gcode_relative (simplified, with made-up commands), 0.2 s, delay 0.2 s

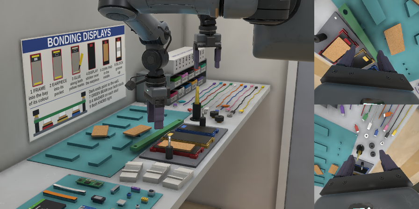R 352 -320 198, 0 -1 -100, -81 -59 1, 74. L 403 42 66, 0 0 -100, 68 -74 0, 64. Base. Camera -133 1186 476, 40 -87 -27, -91 -42 0

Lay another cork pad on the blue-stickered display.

T2 G91 G1 X29.8 Y-15.5 Z-6.5 A0.0 B0.2 C12.8 S64.2
